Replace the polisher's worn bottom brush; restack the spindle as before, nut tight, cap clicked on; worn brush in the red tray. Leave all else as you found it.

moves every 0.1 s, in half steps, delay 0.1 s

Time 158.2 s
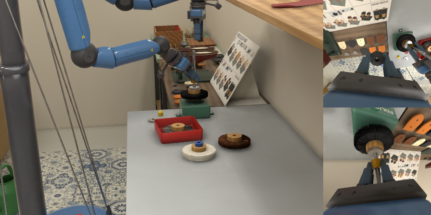C517 R534625738561571536450500586025e429579676 L539587781500600500472500404038e460541776

R498518500
R498508500
hold
R500500500
hold
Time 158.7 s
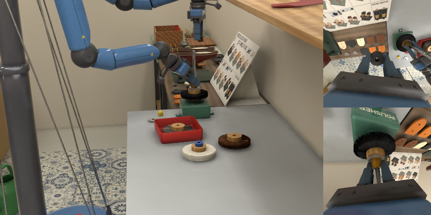C517 R533627738561571536450500586025e429579676 L539587781500600500472500404038e460541776

R500500500500500500519
hold
hold
hold
R500500500
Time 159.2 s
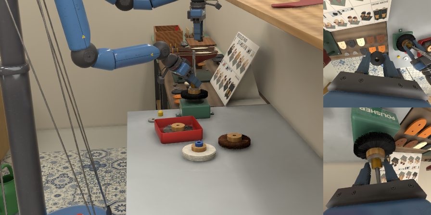C517 R533627738561571536450500586044e429579676 L539587781500600500472500404038e460541776

hold
R496498497
R485494491
R471488482
R449478468
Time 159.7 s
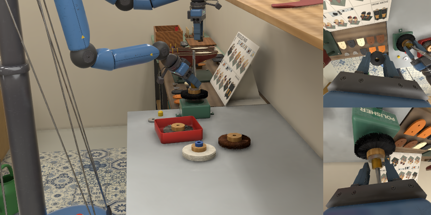C517 R531627736561571536450500586044e426579674 L539587781500600500472500404038e460541776

R436476453500500500526
R454486442500506500500
R485500434500512500500
R518514420500518500500
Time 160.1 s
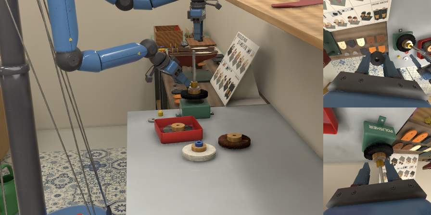C517 R521623725562571534452500588051e413580667 L539587781500600500472500404038e460541776

R538526410500522500500
R545530405500524500500
R546530401500524500500
R546530401500524500500
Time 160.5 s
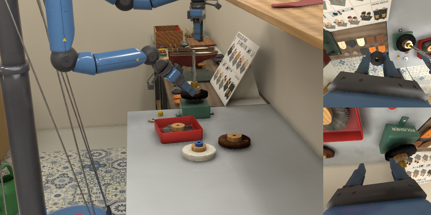C517 R528629705567571524467500594070e413580667 L539587781500600500472500404038e460541776

R544528401498526500500
R544528401498526500500
R544530401498526500500
R544530401498526500500
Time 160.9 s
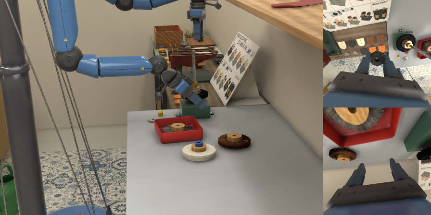C517 R538635683570571511485500599070e420580669 L539587781500600500472500404038e460541776

R546528403500524500500
R544528403500524500500
R539528408498524500500
R530520430498518500500
